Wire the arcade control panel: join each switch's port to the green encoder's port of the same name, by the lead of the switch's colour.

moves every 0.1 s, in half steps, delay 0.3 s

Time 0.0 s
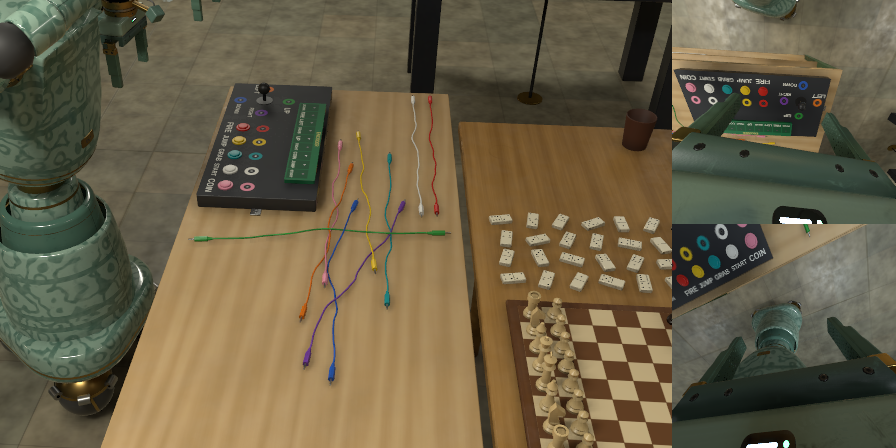C538 R400689626500600499478499403110e367646563 L426692716500600500523500597110e405649784

hold
R501504481499502497500 L506510499500508500500
R503514453499506494500 L516528499501522503469
R508524421497512491500 L527546496503536507500
R512530397496516488500 L537560496504546508460
R513534385496518485500 L540568498507550512500
R512536380494518484500 L539568500510552514500
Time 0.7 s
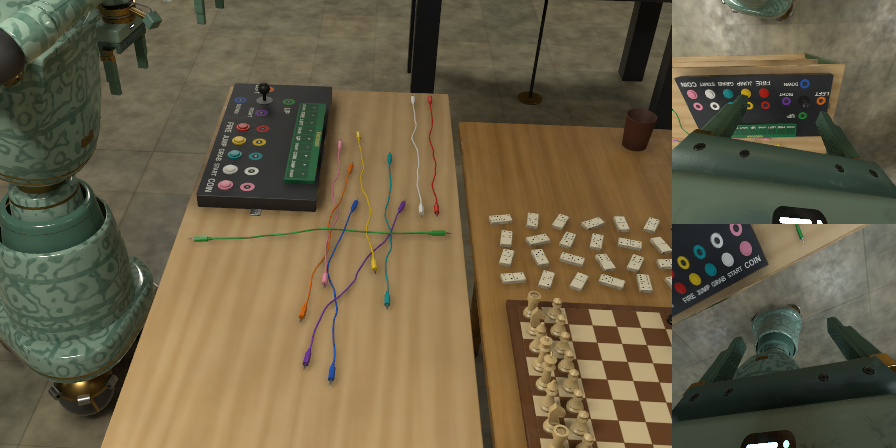C538 R401691619503600499475499403110e363648560 L429696716498600501534500594080e406652783

R512534380493518485500 L539566500514552515500
R512534380493518485500 L538564502520550516500
R511536377493518485500 L537562503525548517500
R511536377490518486500 L535558505528546516500
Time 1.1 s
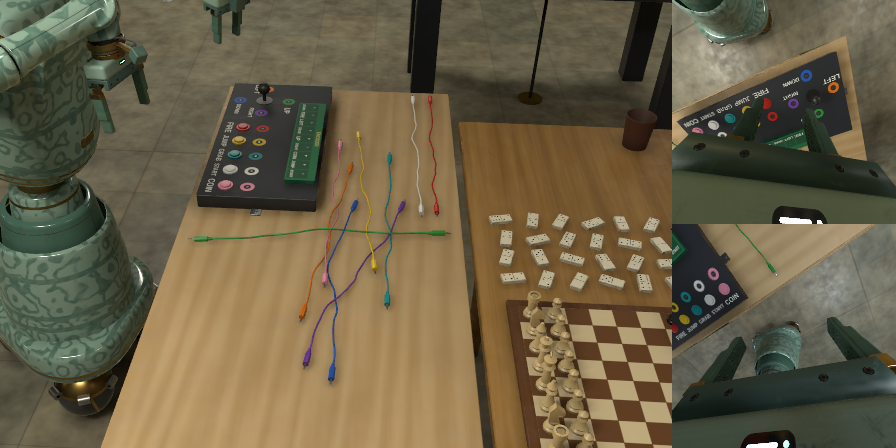C538 R404699594513599495462500408110e348658548 L437711715489599509567500575053e415661778

R512534380490518486500 L535554505530544516500
R511532384490516486500 L534552506534542514500e527508424
R509526402491514489500 L534548506535540512500e523502421
R505520426493510493500 L535542505536538508500e517508425
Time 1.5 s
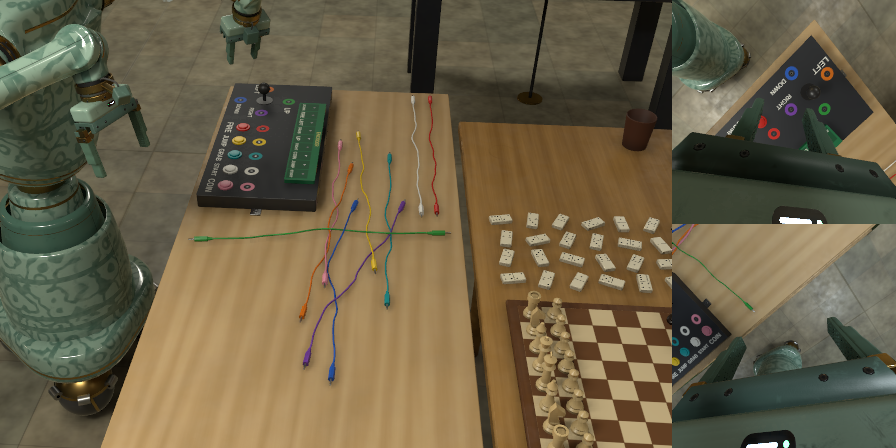C538 R406706567522597488450500413110e333669542 L446724716483593533589500546053e423667766

R503510456496506495500 L530534506531532504500e512508436
R501502484 L521524505523524501500e506506456
R499498497498502499500 L512512503513514499500e503504475
hold
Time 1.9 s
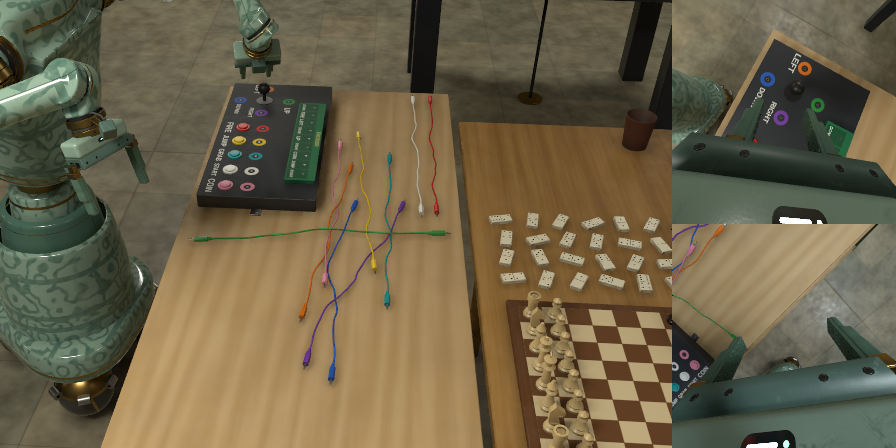C538 R408712548527594481443500418110e325676541 L453735717489579560598501517053e429670749

hold
hold
hold
B501499500
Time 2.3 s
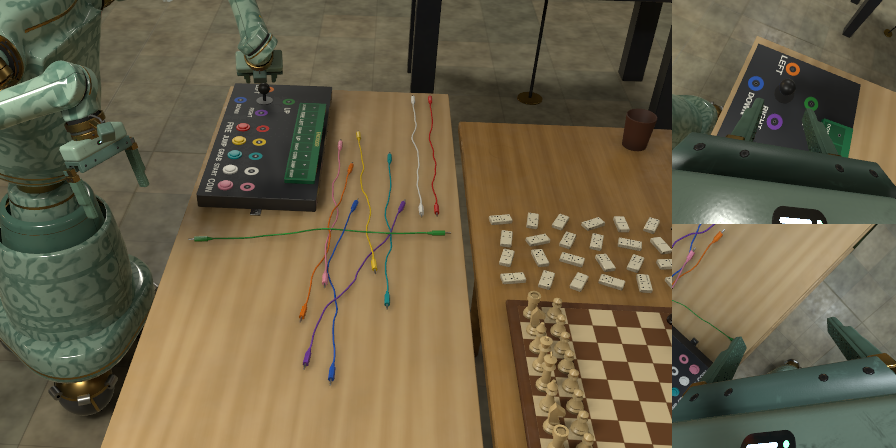C538 R408712547528594480442500419110e324676541 L456738718494574567600500509053e430671742

B502497501
R500500500 B504493501
B506490502
B508487503
B509483503
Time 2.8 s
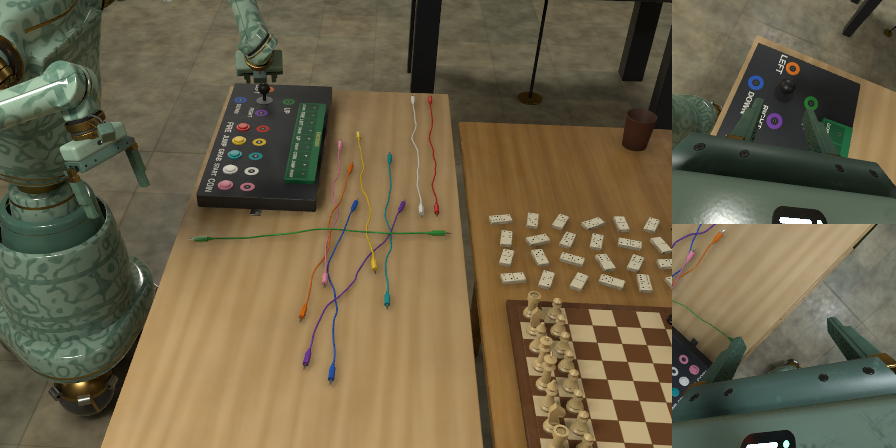C538 R409712547528594480442500419110e325676540 L456738717494574567600500509053e430671742

B511480503
B513477504
B515475505
B517472506
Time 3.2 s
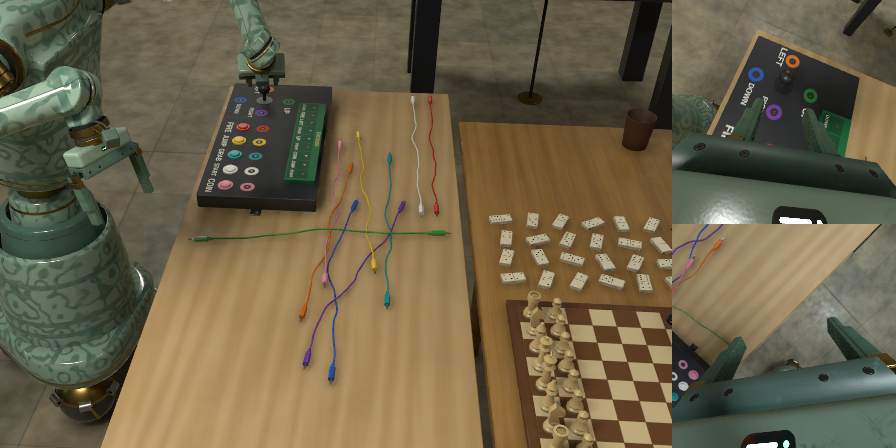C538 R412712541528594480442500418110e328676534 L458738712494574566600500510053e431671736

B518469506
B519467506
B520465506
B521464507
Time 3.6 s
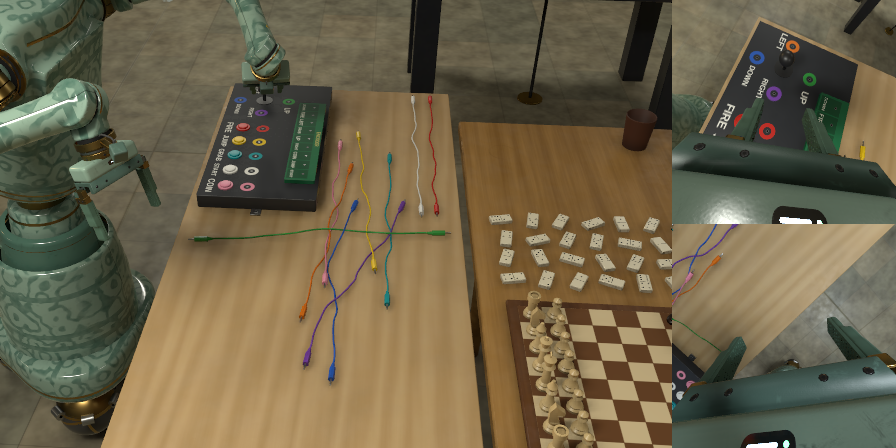C538 R418712531528594481444500417110e334676522 L461738702493574566599500511053e434671726

B522462507
B524460507
B524460507
B524459508
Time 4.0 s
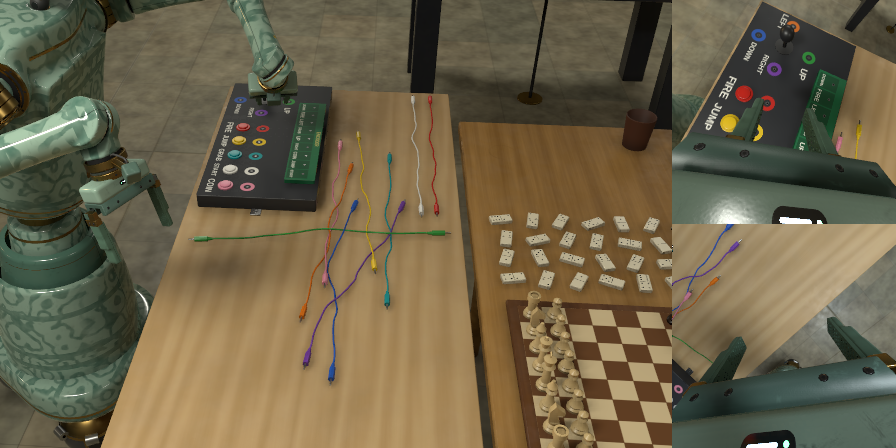C538 R426712516529594481445500416110e342676505 L466738688491574566599500513053e439671711

B525458508
B525458508
B525458508
B524458508
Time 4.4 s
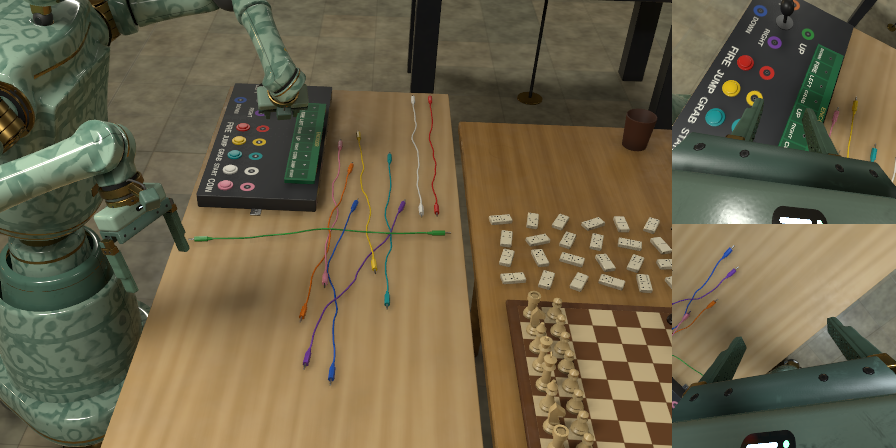C538 R438712496529594482447500415110e356676481 L473738670490574566599500516053e446671690

B524459508
B524460507
B523461507
B522461507
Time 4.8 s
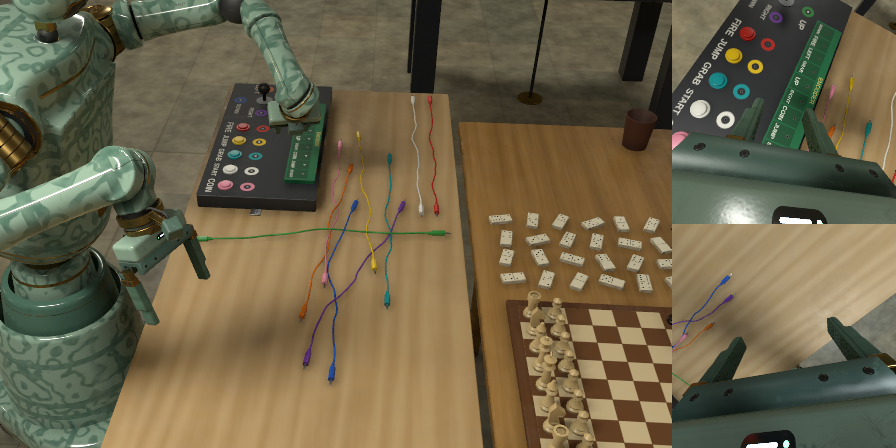C538 R449712479529594483450500414110e367676462 L480738653488574566598500518053e452671673

B521463507
B520466506
B519468506
B518470506
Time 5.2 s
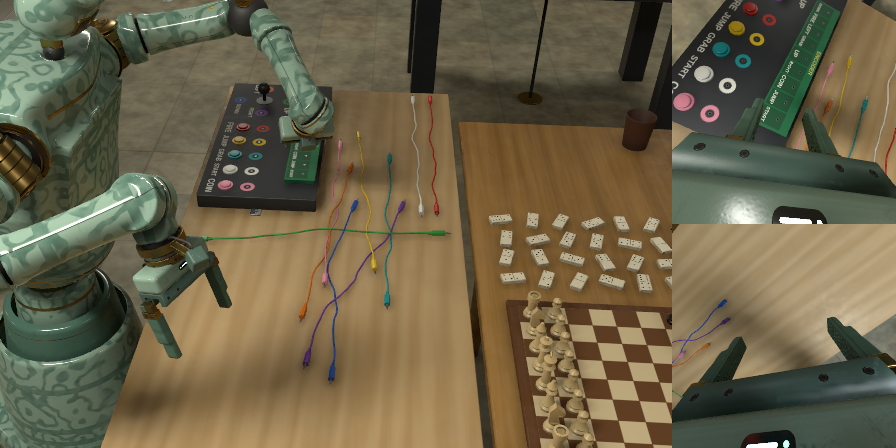C538 R458712465530594483451500413110e375676448 L486738639487574566598500520053e457671661

B517472505
B515475505
B513478504
B511481504
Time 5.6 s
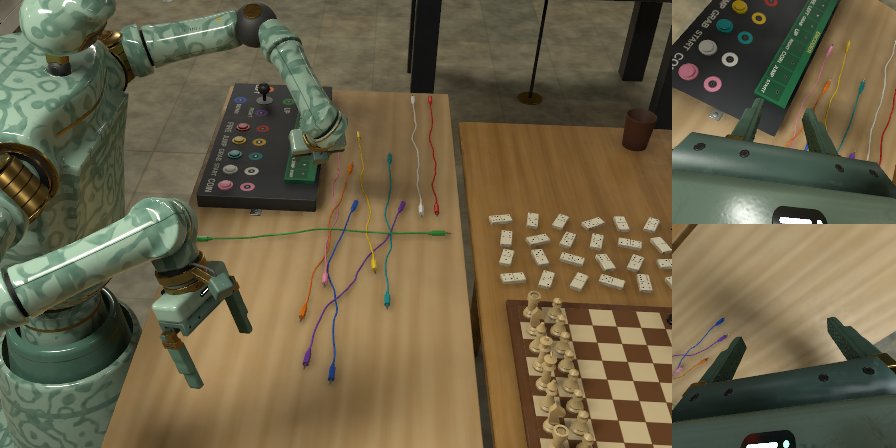C538 R468712450530594484453500412110e387676430 L492738625485574565597500522053e464671645

B509483503
B507487502
B506490502
B504494501
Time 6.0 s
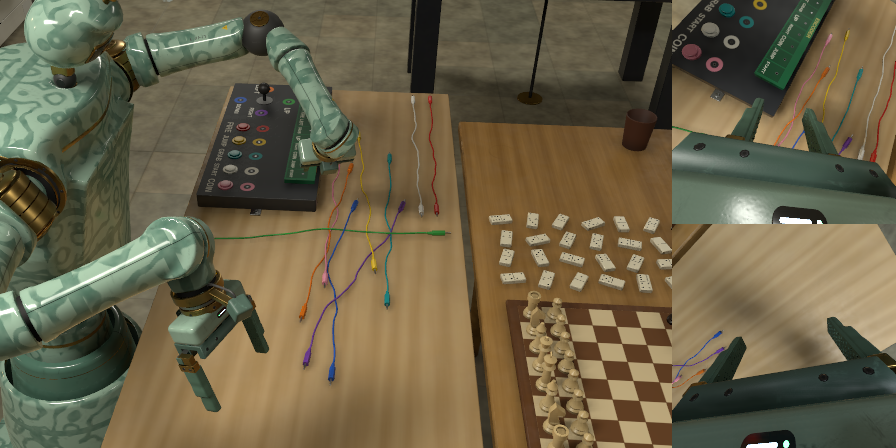C538 R474712442530594484454500411110e392676423 L496738618485574565597500523053e467671638

B502497501
hold
hold
hold
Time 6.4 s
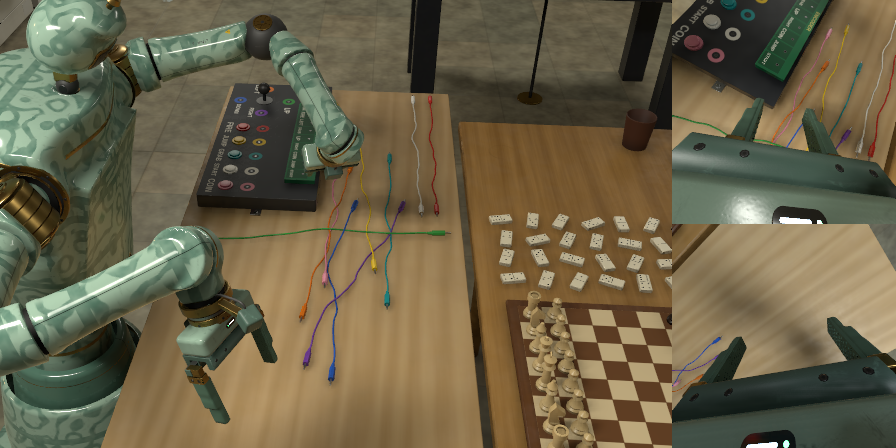C538 R477712438530594485455500411110e395676419 L498738613484574565597500524053e469671634

L516498509506510502500
L533498520513522502500
L548504528521534502500e506516485
L558514532525540503500e507530486
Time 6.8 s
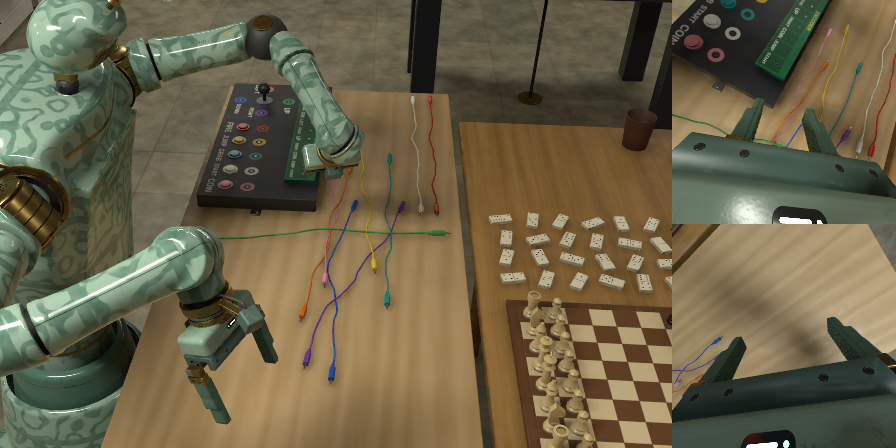C538 R477712438530594484455500411110e395676419 L498738613484574565597500524053e469671634

L552532526527544499500
L538550519527546496500
L524560511522538496500
L514564505515526496500
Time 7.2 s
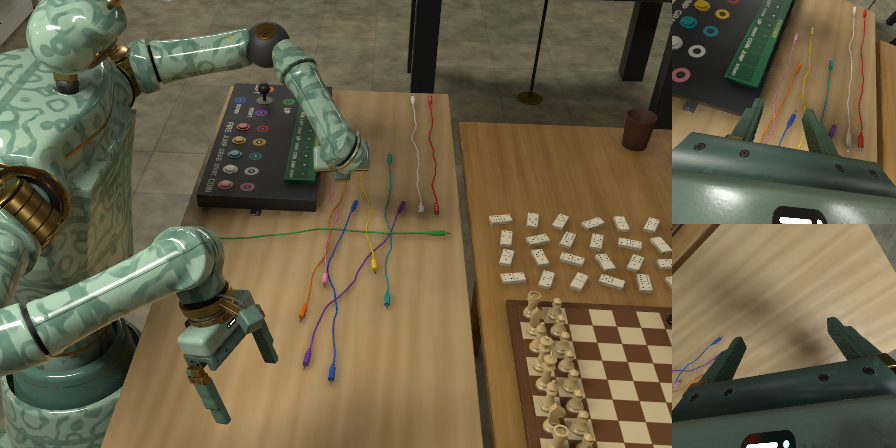C538 R477712438531594484455500411110e395676419 L508739619499564577600500501053e470675631

L506556502
L502542501503504499500
L500524500
hold
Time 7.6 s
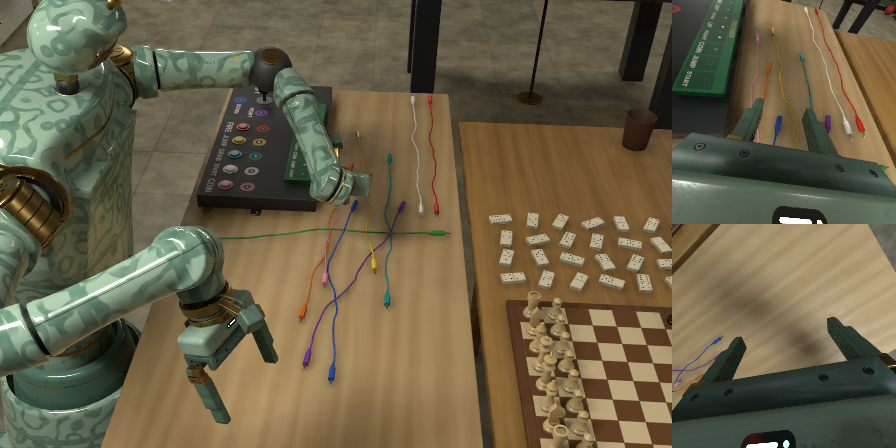C538 R477712438531594484455500411110e395676419 L514751622522551583597500474053e470689631

hold
hold
hold
hold
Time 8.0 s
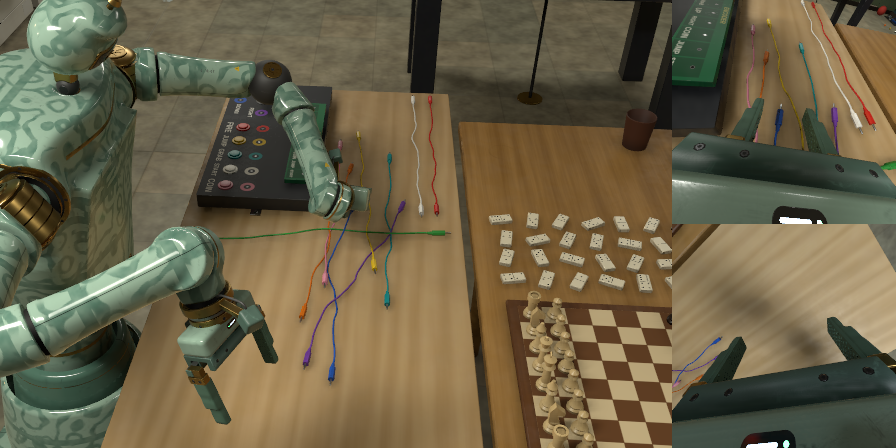C538 R477712438530594484455500411110e395676419 L515757622523550584596501473053e470694630

L499498502
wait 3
L498500499498500499468
L496502495
L495504494
L494506491
L494506491
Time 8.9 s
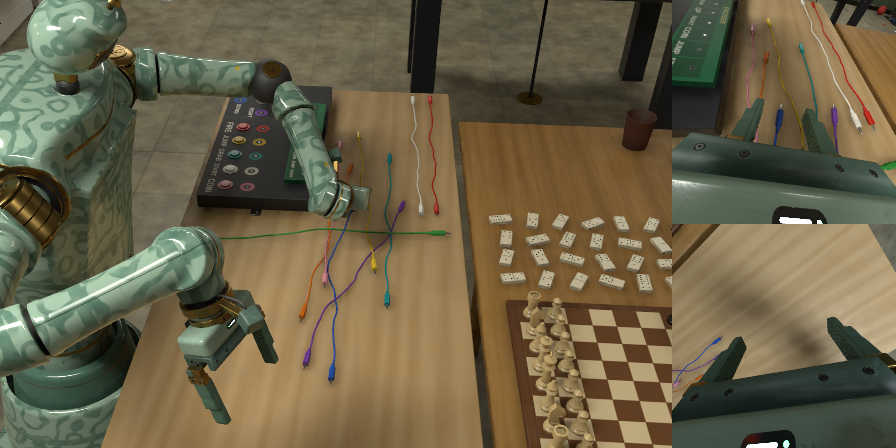C538 R477712438530594484455500411110e395676419 L515757622524550583596500473051e470694631

L496506492
L495506494
L495508497
L499508502
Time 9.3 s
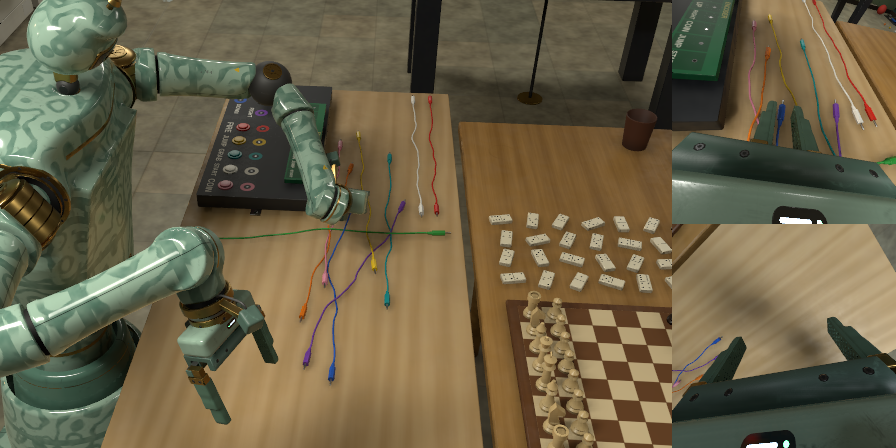C538 R477712438530594484455500411110e395676419 L514759620524550583596500473021e470694629

L501508506
L503508507
L503508507
L501508506
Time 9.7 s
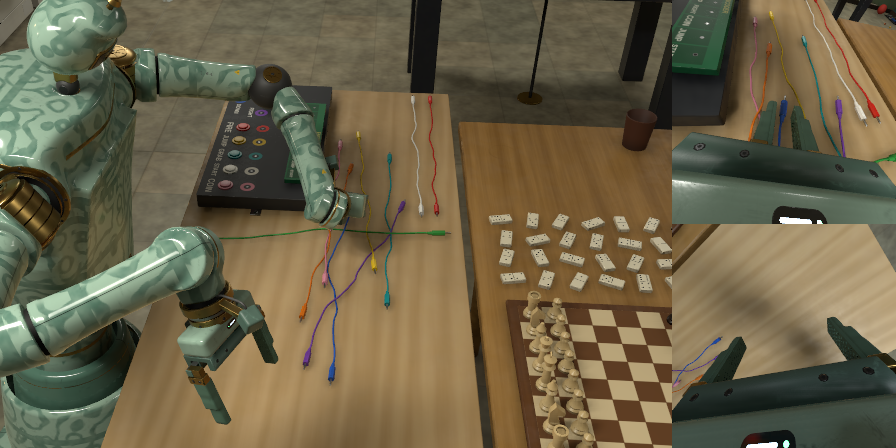C538 R477712438530594484455500411110e395676419 L513760619524550583596500473021e470696628

L502508504
L502508504
L502508504
L501506506
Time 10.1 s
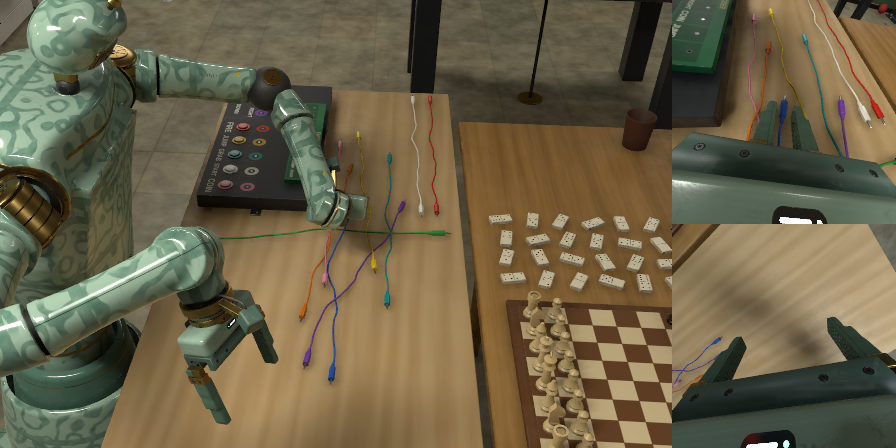C538 R477712438530594484455500411110e395676419 L514763621524550583596500473021e470697629

L501506506
L501506506
L501506506
L502508504
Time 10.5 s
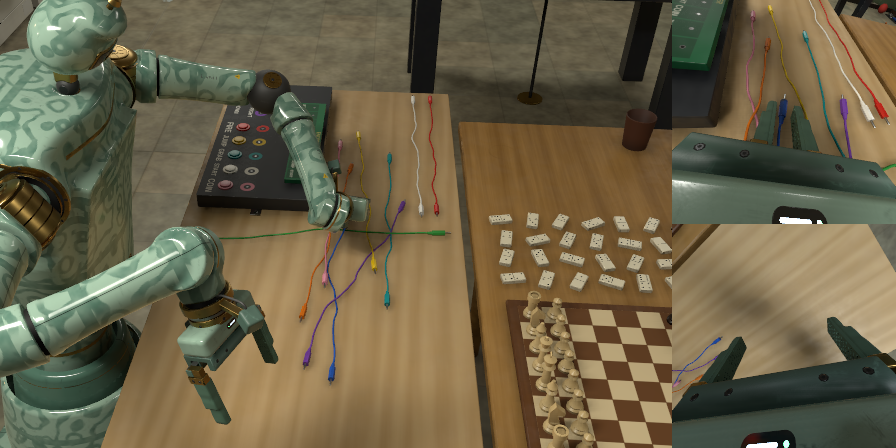C538 R477712438530594484455500411110e395676419 L514765622524550583596500473021e469699629

L502508504
L501506503
L501506506
L501506506
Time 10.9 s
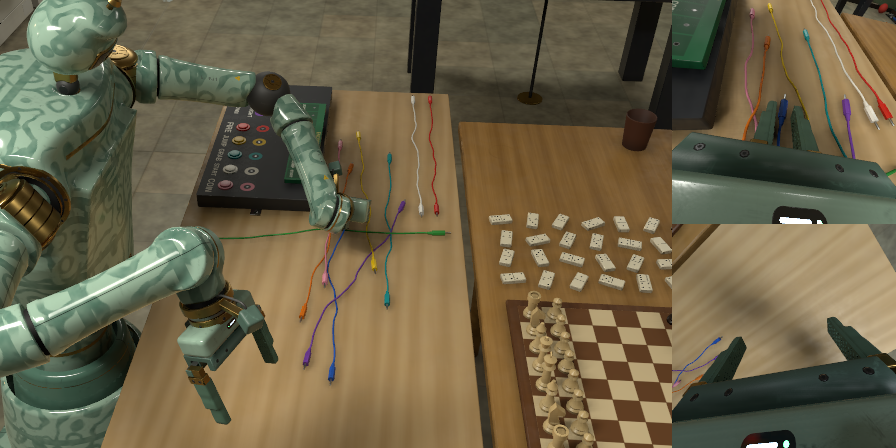C538 R477712438530594484455500411110e395676419 L515766623524550583596500473021e469701629

L501504503
L500500500
hold
hold
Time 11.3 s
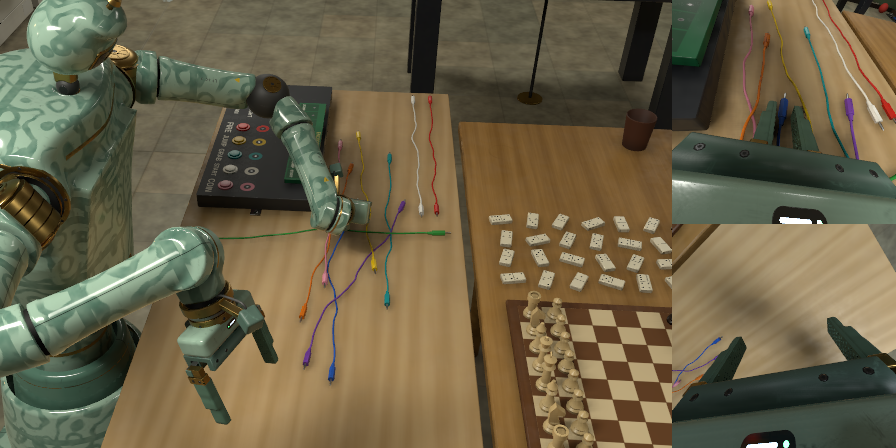C538 R477712438531594484455500411110e395676419 L515768623524550583596500473021e469702629

hold
hold
hold
L500500500500500500479
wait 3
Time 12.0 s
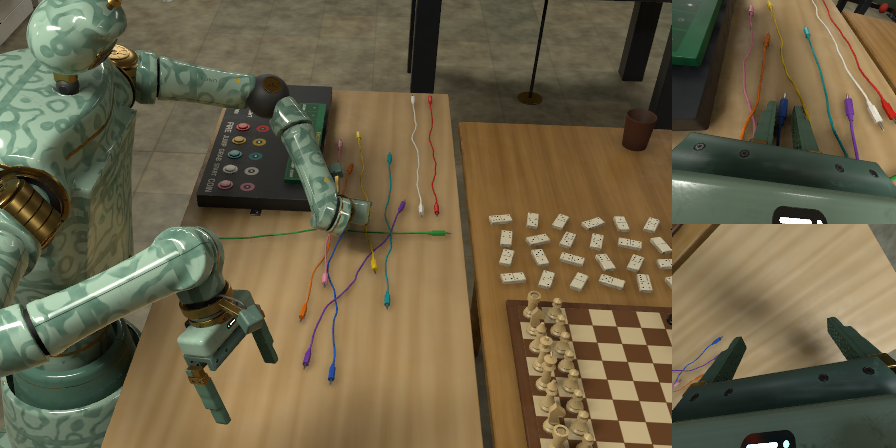C538 R477712438530594484455500411110e395676419 L515768623524550583596500473019e469702629

hold
hold
L497472501498500499500
L496440502496498499500
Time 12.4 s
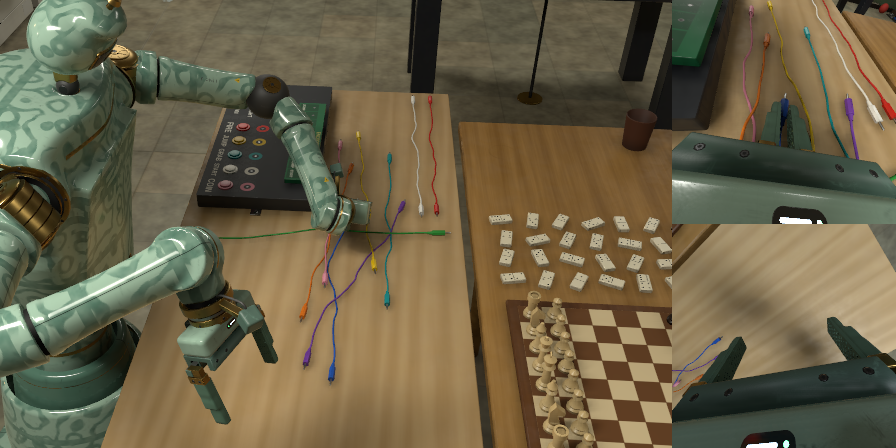C538 R477712438531594484455500411110e395676419 L515768623523550583596500473010e469702629

L493412510483488503500
L489396517468480507500
L485392529458474508500
L480400544454470507500
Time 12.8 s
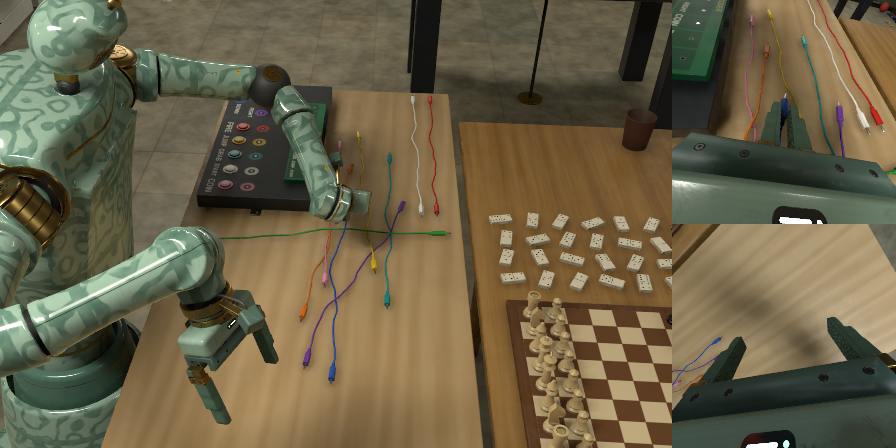C538 R477712438530594484455500411110e395676419 L515759624522553582597499474010e469697632

L473432571453470504500
L468462597454470503500
L466486610454470500500
L466498610452470496500
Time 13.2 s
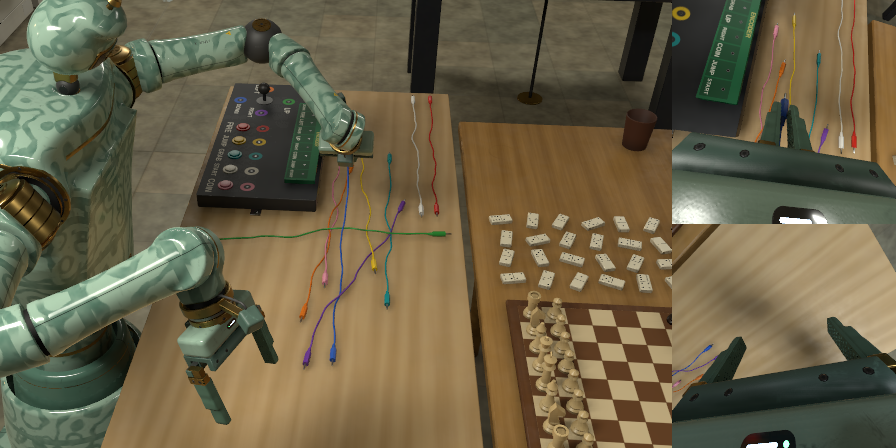C538 R477712438530594485455500411110e395676419 L511738631505577564600499493010e465679648

L466504610454470493500
L468504611455470491500
L470502611456472487500
L472500609457472485500
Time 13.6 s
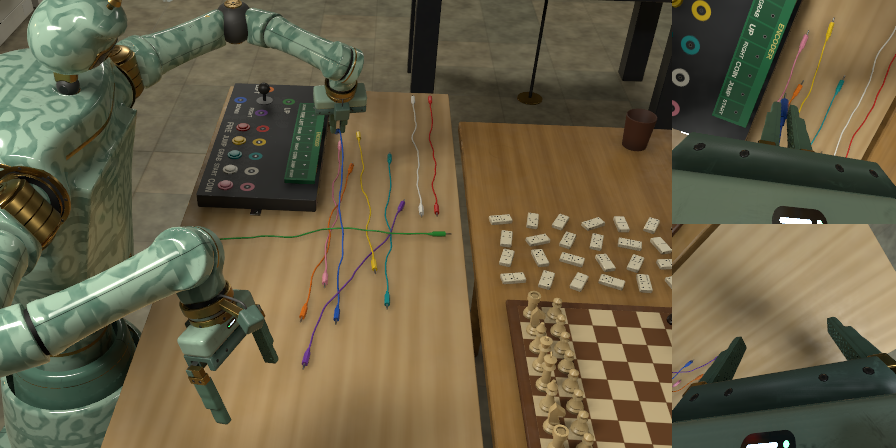C538 R477712438530594485455500411110e395676419 L504735655495594532599500517010e448679672

L472498609458472483500
L474498608458470481500
L476498610460470477500
L475498611463472477500
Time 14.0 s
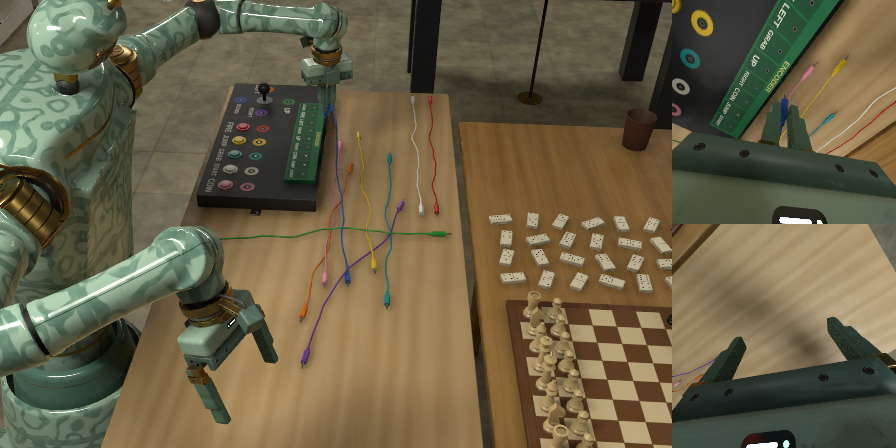C538 R477712438531594485455500411110e395676418 L498736679501600498592500538010e427683687

L476500610465472474500
L479504605469474474500
L484520581481484482500
L489540551491492492500
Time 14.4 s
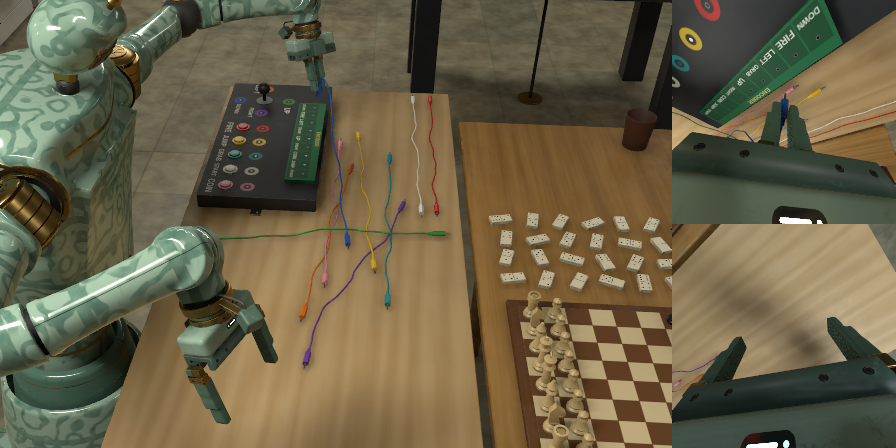C538 R477712438531594485455500411110e395676419 L492736703521593470582500558010e415685692

L495548525
L498542511
L499524504
L499508502
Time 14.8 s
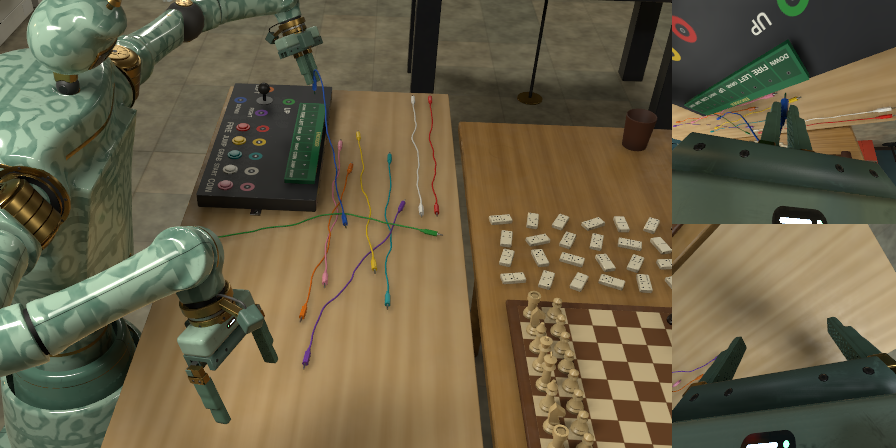C538 R477712438530594484455500411110e395676419 L489743719535585461574500567010e418688691

hold
hold
hold
hold
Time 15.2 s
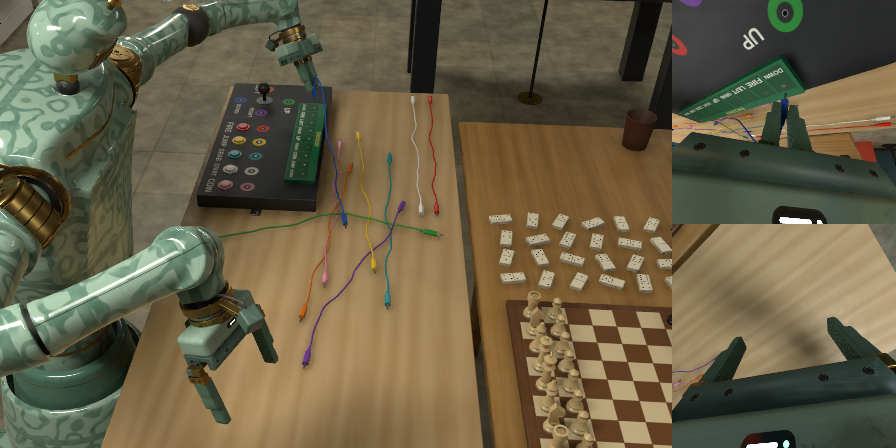C538 R477712438530594484455500411110e395676419 L489746720535585462575500567010e419689690

L495506497
L492512494
L492512497
L497508501
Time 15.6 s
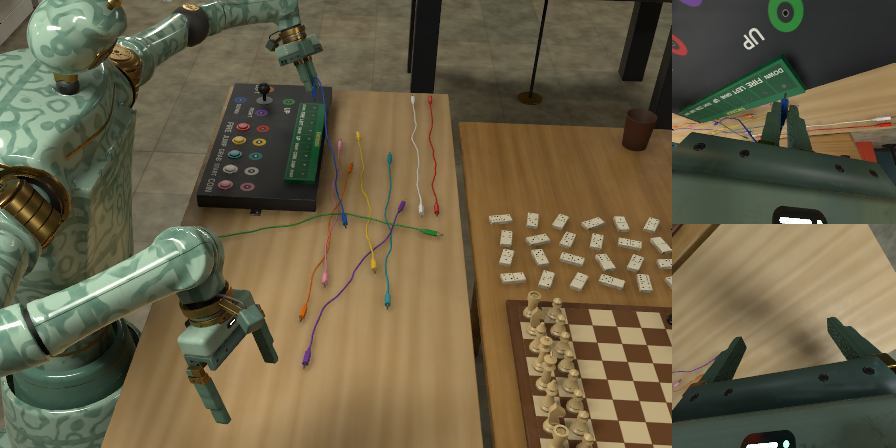C538 R477712438530594484455500411110e395676419 L489746720535585462575500567010e419689690

L500508500
L500508500
L500508500
L500506500
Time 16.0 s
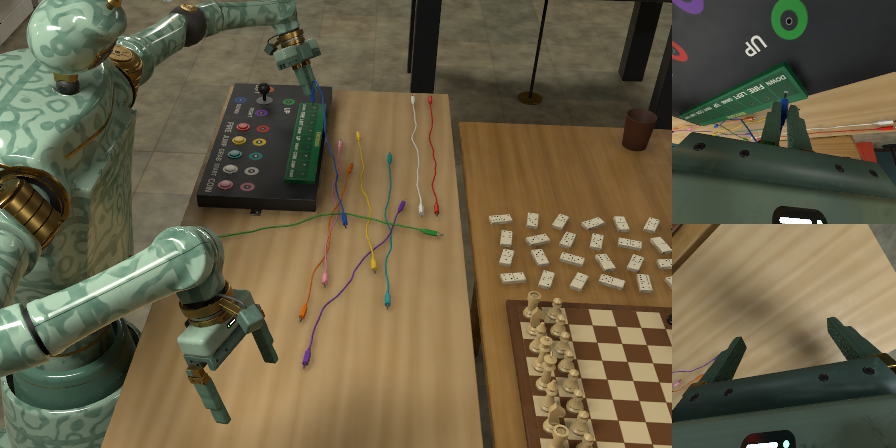C538 R477712438530594484455500411110e395676419 L488749719535585461575500567010e418690691

hold
hold
L498514499
L498522499
L499530502
